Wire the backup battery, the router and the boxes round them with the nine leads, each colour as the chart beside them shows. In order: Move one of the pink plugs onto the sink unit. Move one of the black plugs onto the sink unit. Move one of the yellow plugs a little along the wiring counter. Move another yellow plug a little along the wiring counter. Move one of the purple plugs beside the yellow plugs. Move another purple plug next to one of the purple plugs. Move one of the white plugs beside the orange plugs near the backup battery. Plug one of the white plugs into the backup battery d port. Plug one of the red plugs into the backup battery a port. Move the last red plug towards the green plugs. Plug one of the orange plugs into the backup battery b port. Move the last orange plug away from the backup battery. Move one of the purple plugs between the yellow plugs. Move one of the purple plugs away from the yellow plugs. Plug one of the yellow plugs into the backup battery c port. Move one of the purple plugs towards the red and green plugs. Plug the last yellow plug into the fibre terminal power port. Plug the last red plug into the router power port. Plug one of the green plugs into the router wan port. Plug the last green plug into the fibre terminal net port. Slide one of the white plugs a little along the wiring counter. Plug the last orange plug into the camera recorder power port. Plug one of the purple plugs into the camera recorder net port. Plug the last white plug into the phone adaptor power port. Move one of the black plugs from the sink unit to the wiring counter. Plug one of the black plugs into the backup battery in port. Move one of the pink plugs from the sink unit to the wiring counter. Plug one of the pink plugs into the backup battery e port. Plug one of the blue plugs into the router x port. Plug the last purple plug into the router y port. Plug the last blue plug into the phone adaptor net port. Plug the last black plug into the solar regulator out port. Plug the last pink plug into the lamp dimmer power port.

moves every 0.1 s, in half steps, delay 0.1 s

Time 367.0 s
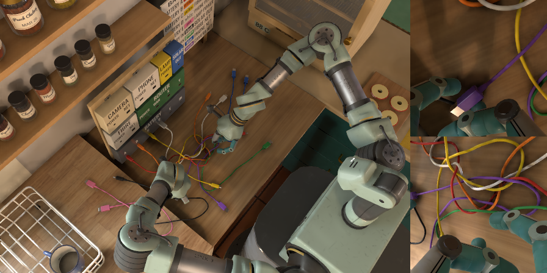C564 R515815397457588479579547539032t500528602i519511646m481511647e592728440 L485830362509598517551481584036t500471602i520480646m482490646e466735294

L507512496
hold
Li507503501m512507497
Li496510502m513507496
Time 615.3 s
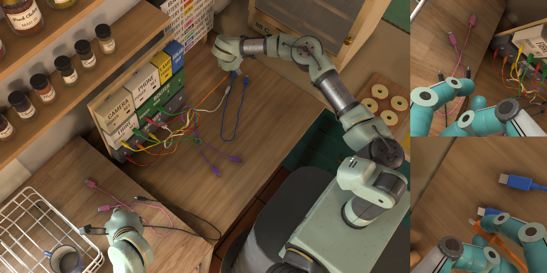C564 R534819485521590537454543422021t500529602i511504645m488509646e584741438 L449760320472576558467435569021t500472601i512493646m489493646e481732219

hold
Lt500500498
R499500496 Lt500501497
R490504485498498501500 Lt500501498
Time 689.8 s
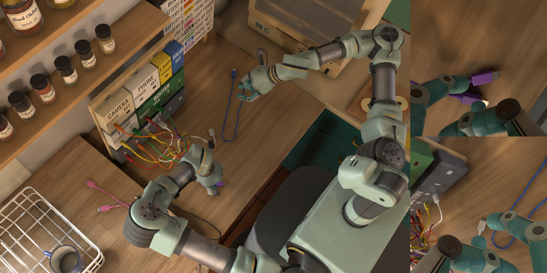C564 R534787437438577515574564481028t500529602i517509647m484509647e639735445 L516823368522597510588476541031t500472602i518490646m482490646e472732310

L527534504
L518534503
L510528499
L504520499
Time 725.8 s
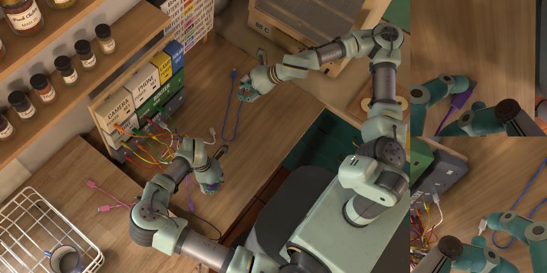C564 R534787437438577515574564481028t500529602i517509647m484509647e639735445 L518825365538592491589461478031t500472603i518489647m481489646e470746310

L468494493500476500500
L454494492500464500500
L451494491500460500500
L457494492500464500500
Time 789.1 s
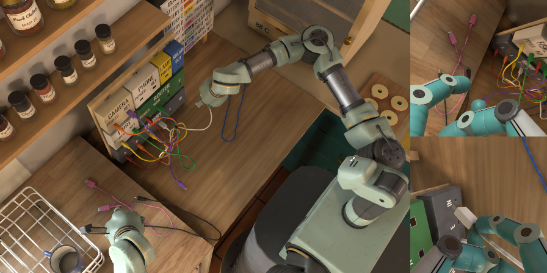C564 R505791429473591530527538411014t500527600i508500644m492500644e587728438 L449760320472577558466436569028t500471602i516491646m484490647e479735220

R483450489501458523500
R483452489501460523500
R483454486498460523500
R480454483494462524500
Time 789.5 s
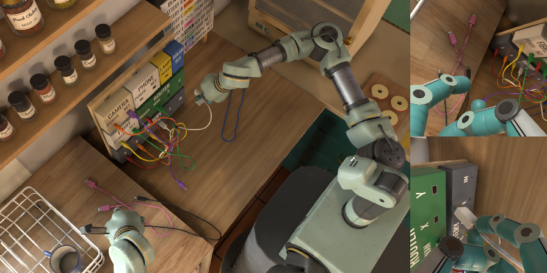C564 R501783427456587523542542420014t500527600i508501644m492500644e593729441 L449760320472577558466436569028t500471602i516491646m484490647e479735220

R480456480489466527500
R478456477484474531500
R479458475477482535500
R477460472473486536500
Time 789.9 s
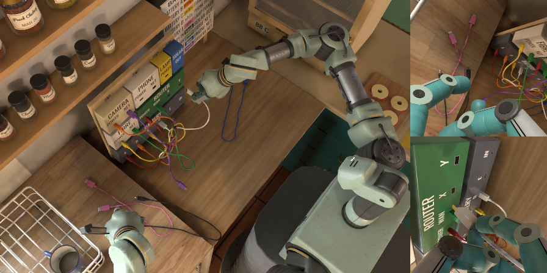C564 R497776423441580509549545425014t500527600i508501644m492500644e599733443 L449760320472577558466436569028t500471602i516491646m484490647e479735220

R477462472468490537500
R474466472466492537500e518554509
R474470472464494535500
R471474472464492535500
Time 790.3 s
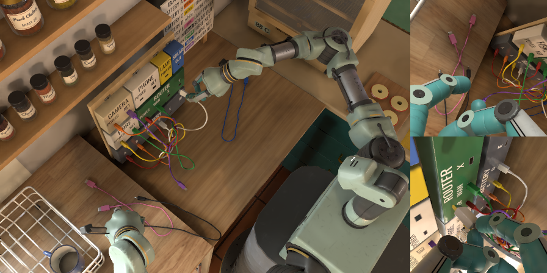C564 R492770418426567492545541421013t500527600i508500644m492500644e602742445 L449760320472577558466436569028t500471602i516491646m484490647e479735220

R468478472463492534500
R464482473463496534500
R461486472463500534500
R457490471463506534500
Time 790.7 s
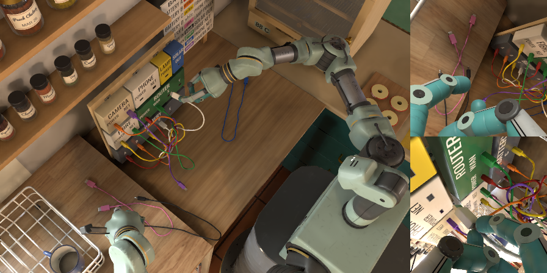C564 R486766414416550478541532415014t500527600i508500644m492500644e602752445 L449760320472577558466436569028t500471602i516491646m484490647e479735220

R454494470463510534500
R451498470463514534500
R450502472464516535500
R450504472466518534500
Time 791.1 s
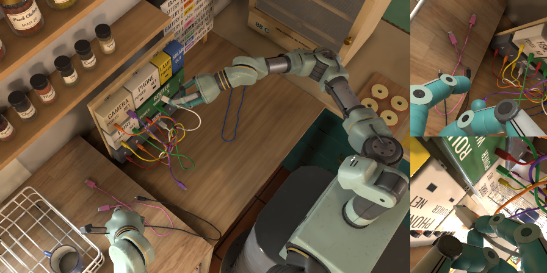C564 R478765409408529474532520407014t500527600i508500644m492500644e598766441 L449760320472577558466436569028t500471602i516491646m484490647e479735220

R454506476469516531500
R463504481477514525500
R474504488484510518500e475564464
R486500493492506512500e484536477
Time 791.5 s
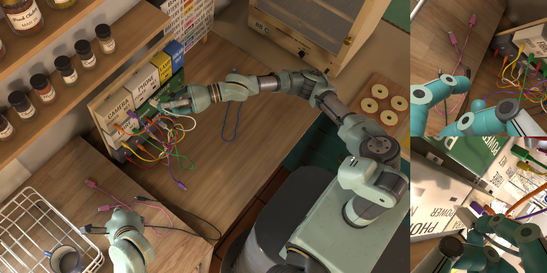C564 R470766405403510479522509403013t500527600i508500644m492500644e592782434 L449760320472577558466436569028t500471602i516491646m484490647e479735220

R495498497495502507500
hold
hold
R504498499
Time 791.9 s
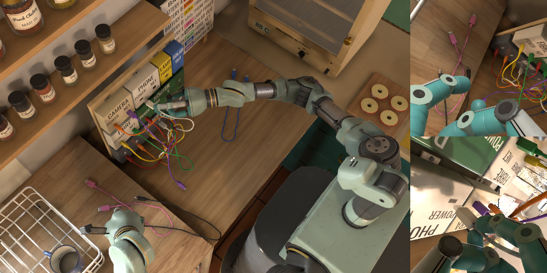C564 R469766405402505480520507402014t500527600i508500644m492500644e591784433 L449760320472577558466436569028t500471602i516491646m484490647e479735220

hold
R500498500496504501500
R493498501490510503500
R488498502485512504500
hold
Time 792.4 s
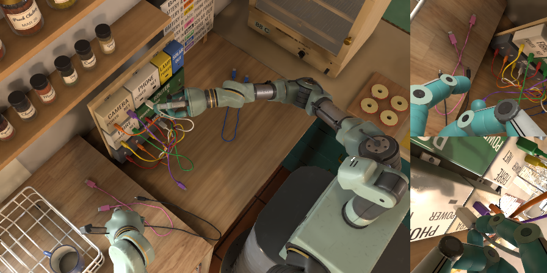C564 R468766405402504483517504402013t500527600i508500644m492500644e590788430 L449760320472577558466436569028t500471602i516491646m484490647e479735220

hold
hold
hold
hold
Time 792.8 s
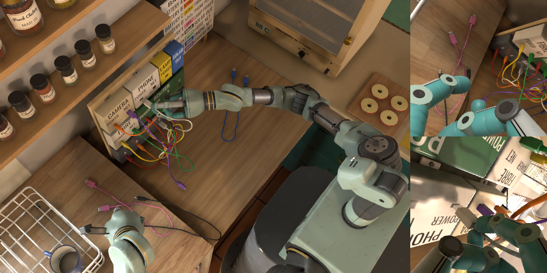C564 R467766405401503486514501401014t500527600i508500644m492500644e589790428 L449760320472577558466436569028t500471602i516491646m484490647e479735220

R500494500503500497500
R496490501506498495500
R493488501
R493490504
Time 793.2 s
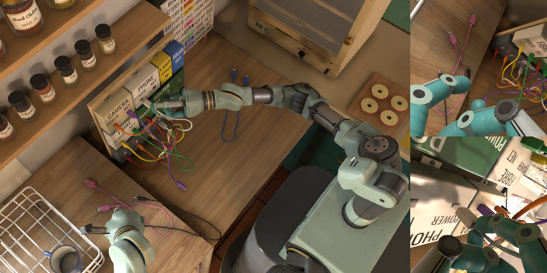C564 R466765405401505485515503401013t500527600i508500644m492500644e588787430 L449760320472577558466436569028t500471602i516491646m484490647e479735220

R494494502
R497498505
hold
hold
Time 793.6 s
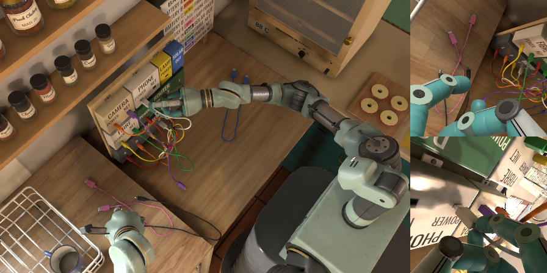C564 R465765406401505485516503401013t500527600i508501644m492501644e587786430 L449760320472577558466436569028t500471602i516491646m484490647e479735220

hold
R501494504
hold
R501494507
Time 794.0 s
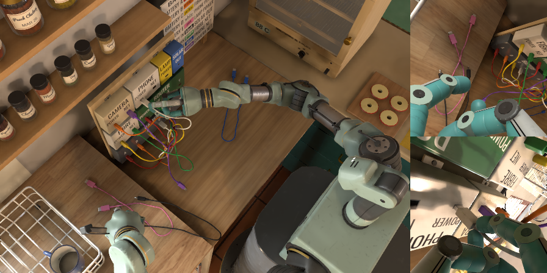C564 R465765406401505485516503401013t500527600i508501644m492501644e587786430 L449760320472577558466436569028t500471602i516491646m484490647e479735221

R502498509
R499500508
R497502505
hold
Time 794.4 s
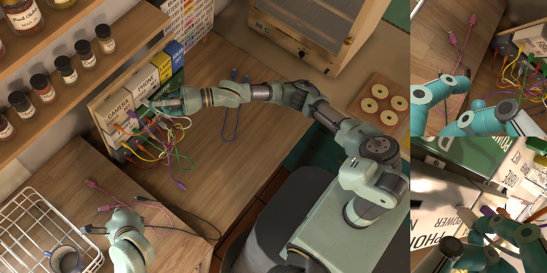C564 R465765406401505485516503401013t500527600i508501645m492501645e588786430 L449759320472577558466436569028t500471602i516491646m484490647e479735221

R496498501
R495496504
R497496505
hold
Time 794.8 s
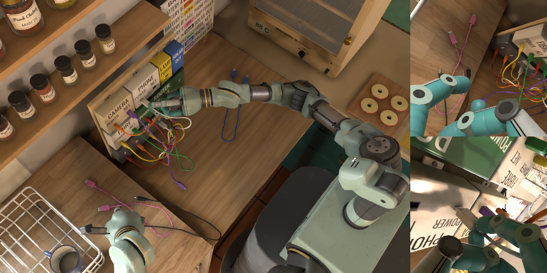C564 R464765406401505484516503401014t500527600i509502645m492502645e587786430 L449760320472577558466436569028t500471602i516491646m484490647e479735221

R501496507
hold
hold
hold
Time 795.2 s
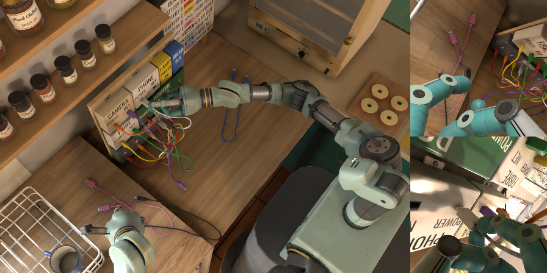C564 R464765406401505484516503401014t500527600i508502645m492502645e587786430 L449760320472577558466436569028t500471602i516491646m484490647e479735221

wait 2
R496498508
R495498512
R491496518
R490496522
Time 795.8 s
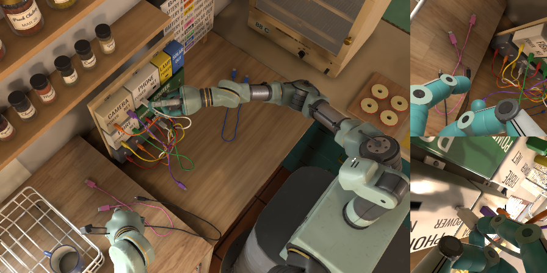C564 R464765407401505484516503401014t500527600i508503645m492503645e587785430 L449759320472577558466436569028t500471602i516491646m484490647e479735221

R486498527
R485500528
R482500531t500501503
R480500530t500501502i489494494e491474508
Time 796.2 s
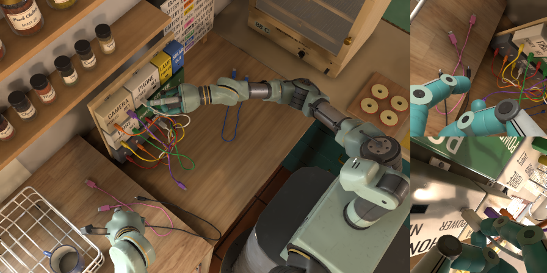C564 R463765409401505484516503401016t500527600i508506645m492505645e587783431 L449759320472576558467436569028t500471602i516491646m484490647e479735221

R479500528t500500499m511494494e490476506
R478500526e487480503
hold
R481500518
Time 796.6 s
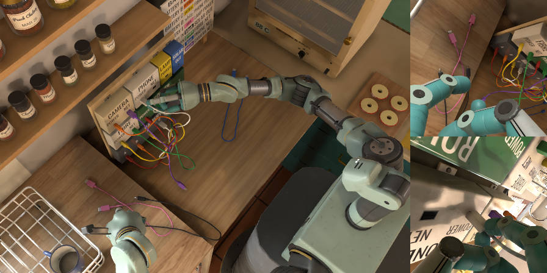C564 R463765410402505483517503402021t500528600i510511646m493510645e587780432 L450759320472576558467436569028t500471602i516491646m484490647e479735221

R486500509
R493500498
R498500488
R503500485
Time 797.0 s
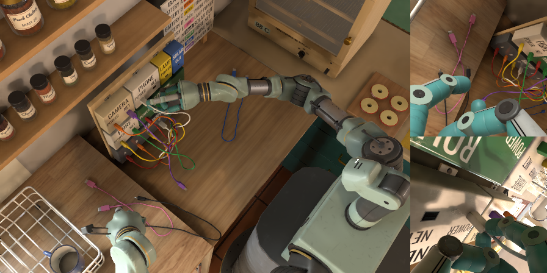C564 R463765410402505483517503401019t500528599i509510646m492509645e587782432 L449759320472577558467436569028t500471602i516491646m484490647e479735221

R503498487
Rt500501502
R502496496500502500500t500500499i490497495
Rm510497495
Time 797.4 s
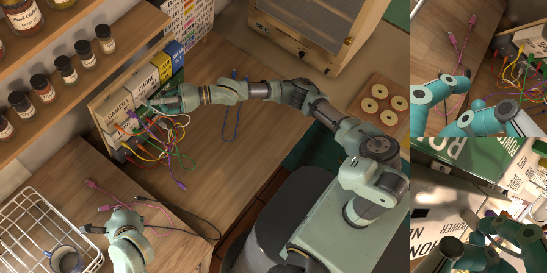C564 R463765408401505484516503401015t500528601i509503645m492503645e587785431 L449760321472577558466436569028t500471602i516491646m484490647e479735221

Ri491497496m509497496
Rm508496496
Rt500500501i507504500m493504500
hold
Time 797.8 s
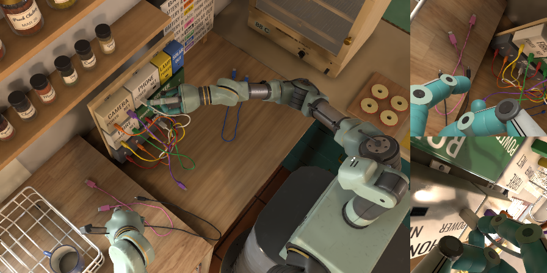C564 R463765408401506485515503401015t500527599i509503645m491502644e587785430 L449760320472577558466436569028t500471602i516491646m484490647e479735221

Rt500500502i506505500m494505500
Rt500501502i505505500m495504500
Rt500501502i500501501m500502501
Ri498500502m502500502
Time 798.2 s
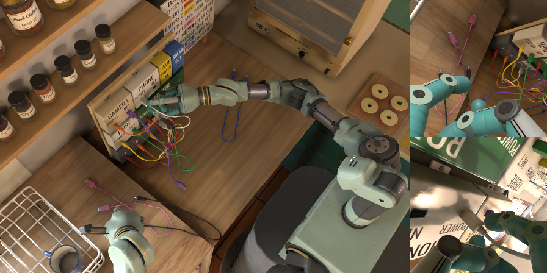C564 R463765408401506485515503401026t500528601i516508645m485507644e587785430 L449760320472577558466436569028t500471602i516491646m484490647e479735220

Rt500500499i496499502
Rt500499498
hold
Rm501500500
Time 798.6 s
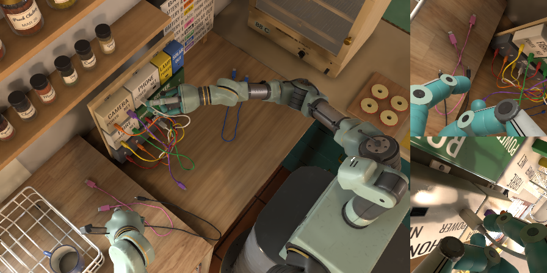C564 R463765408401506485515503401021t500528600i512507647m488507646e587785430 L449760320472577558466436569028t500471602i516491646m484490647e479735220

hold
Rt500500501
hold
Rt500501502
Rt500501502
R510496502502500499500
R518492506505500496500
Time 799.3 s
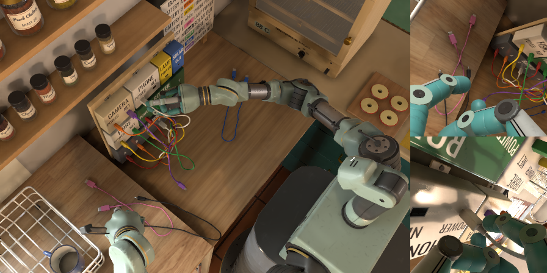C564 R463765408401506485515503401021t500528602i512507647m488507646e587785430 L449760320472577558466436569028t500471602i516491646m484490647e479735220

R533488514508500494500t500499498
R545482520512500490500
R552478519517498486500e538440542
R554474515521498482500e537424544 Le500492503
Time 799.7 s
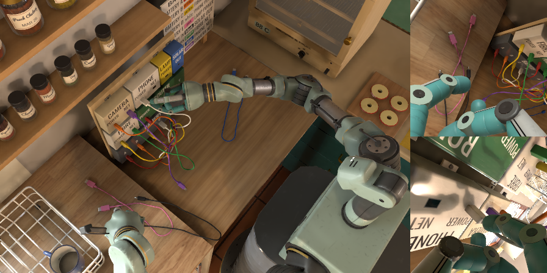C564 R469763411402511485515508402021t500528600i512507647m488507646e592780435 L449760320472577558466436569028t500471602i516491646m484490647e479735220

R549470503526496478500
R546468493531494474500
R541466484534492472500t500501501
R539468478537492469500t500501502
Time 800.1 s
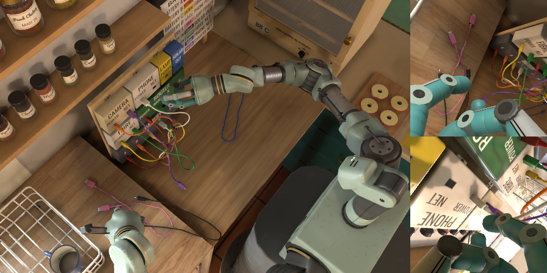C564 R476760411404526486520521404021t500528600i512507647m488507646e596766441 L449760320472577558466436569028t500471602i516491646m484490647e480734220

R536468475538492471500
R534470472538492471500
R533472467538492471500t500500498
R533474462538490471500t500499498
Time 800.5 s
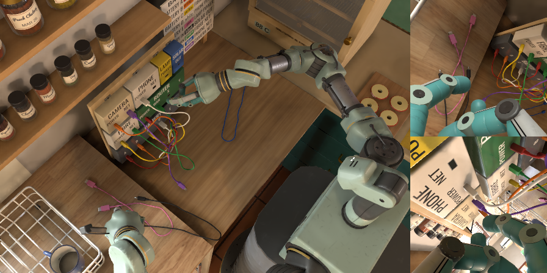C564 R481756406411543489529537411021t500528602i512507647m488507646e594750443 L449760320472577558466436569028t500471602i516491646m484490647e480734220

R534478453538490471500
R533480446538488473500
R531486440538488473500e465408477
R527490436539486475500t500500501e460412471
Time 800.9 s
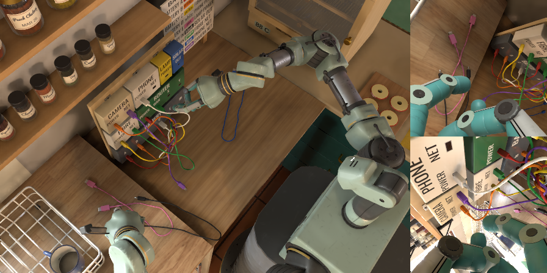C564 R486753399419558495540549423021t500528600i512507647m488507646e590735441 L449760320472577558466436569028t500471602i516491646m484490647e480734220

R522498429539486475500e454410463
R518504425539486475500t500501502e444420455
R514510423539486475500e438424448
R510514421539486478500e433428439
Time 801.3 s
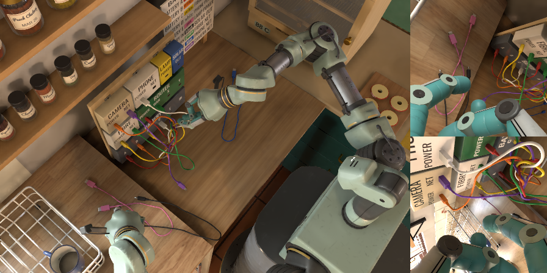C564 R489754387428569503553558438021t500528602i512507647m488507646e582722434 L449760320472577558466436569028t500471602i516491646m484490647e480734220

R505522415539484481500t500500498e427436431
R499530409537484482500e420448423
R490542401534482485500t500499498
R482554395528480487500
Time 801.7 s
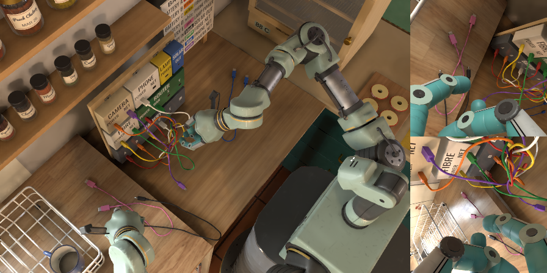C564 R489759374434575512564563456021t500528600i512507647m488507646e570712423 L449760320472577558466436569028t500471602i516491646m484490647e480734220

R472570393524478491500
R464582395520476493500t500500501
R456594407519476495500
R450604419517476496500t500501502
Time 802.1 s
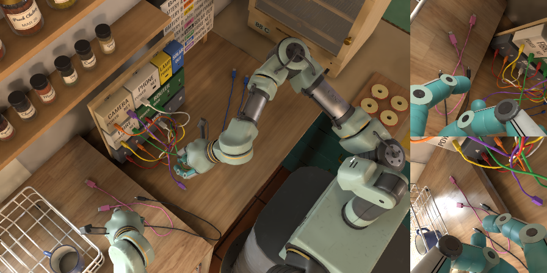C564 R483772357437576513572564473021t500528601i512507647m488507646e556714409 L449760320472577558466436569028t500471602i516491646m484490647e479734220

R447612437513480497500
R445618453510482497500
R447620471507488499500t500500498
R450616487503490500500t500499498
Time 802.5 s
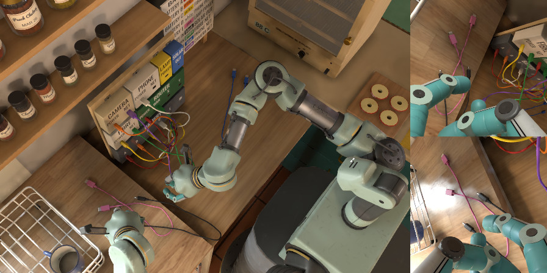C564 R474790348437577512575564485021t500529602i512507647m488507646e545726400 L449760320472577558466436569028t500471602i516491646m484490647e479734221

R459602498501494502500
R467586504e483568486
R480562504e489550491
R487540503498498501500t500500501
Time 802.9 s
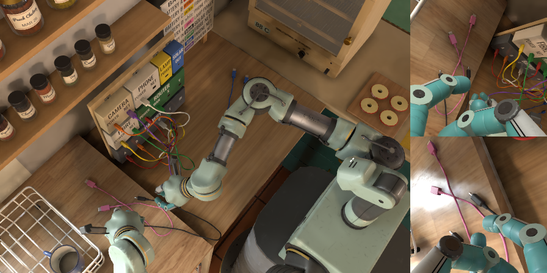C564 R467806348437577511576564487021t500528600i512507647m488507646e542738397 L449760320472577558466436569028t500471602i516491646m484490647e479734221

hold
R498506501t500501502
hold
R503498500
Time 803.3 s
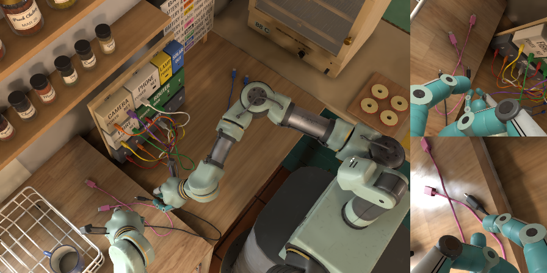C564 R466809348436577510576564488021t500528602i512507647m488507646e542741397 L449760320472577558466436569028t500471602i516491646m484490647e479734220

Rt500500498
hold
Rt500499498i506504500m494504500
hold
Ri506503500
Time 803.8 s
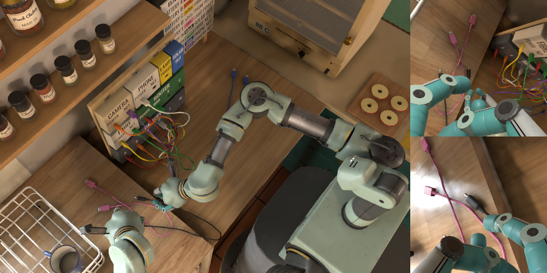C564 R466809348436577510576564488026t500528600i515509647m485509646e542741397 L449760320472577558466436569028t500471602i516491646m484490647e479734220

Rt500500501
hold
Rt500501502
hold
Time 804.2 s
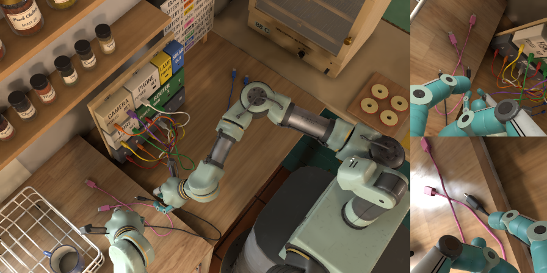C564 R466809348436577510576564488031t500529602i518510647m482510646e542741397 L449760320472577558466436569028t500471602i516491646m484490647e479734220

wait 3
R493500504
R481506505502498499500
R462512508
R449518511
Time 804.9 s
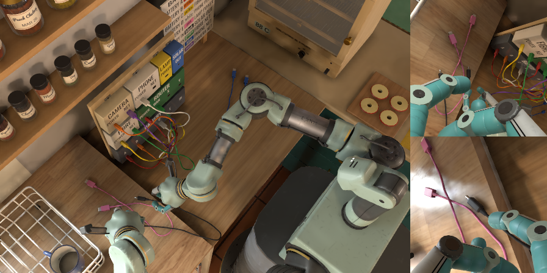C564 R464810349437577510576564488031t500529602i518510647m482510646e541742396 L449760320472577558466436569028t500471602i516491646m484490647e479734220

R441520510500498500500
R441522510500498500500
R455524509500498500500
R471526506
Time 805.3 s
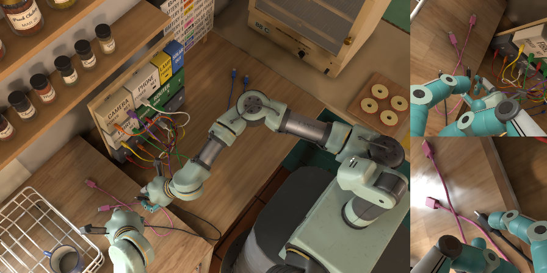C564 R454814350437577510577563489031t500529602i518510647m482510646e539747392 L449760320472577558466436569028t500471602i516491646m484490647e479734220

R487522503500498500500
R496518501
R502510499
hold
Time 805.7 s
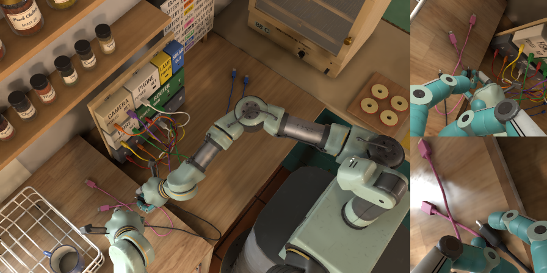C564 R452817350437577509577563490030t500529602i518510647m483509645e539750391 L449759320472577558466436569028t500471602i516491646m484490647e479734220

hold
hold
Ri499502500
hold
Ri500501500m512495497
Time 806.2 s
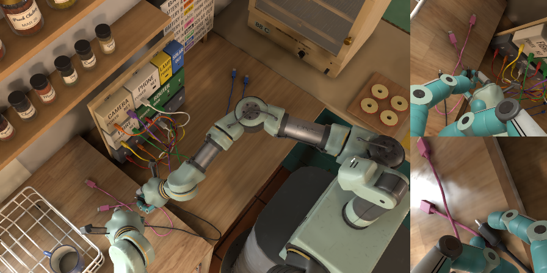C564 R452817350437577509577563490029t500529602i518510646m483508645e539751391 L449760320472577558466436569028t500471602i516491646m484490647e479734221

Ri488494497
Ri487493495m512495496
Rm512494495
Rm513495494
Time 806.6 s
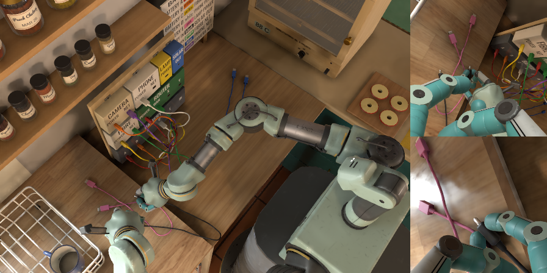C564 R452818350437577509577563490020t500529602i514506646m490503644e539751391 L449760320472577558466436569028t500471602i516491646m484490647e479734221

Ri491498496
Rm512499495
Rt500499499m510501496
Ri489498496
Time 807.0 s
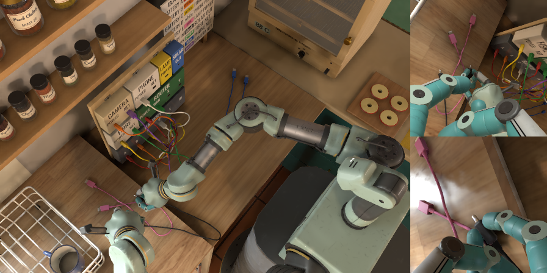C564 R452818350437577509577563490019t500529602i515505646m493500643e539751391 L449760320472577558466436569028t500471602i516491646m484490647e479734220

hold
hold
R503488500
R501478502
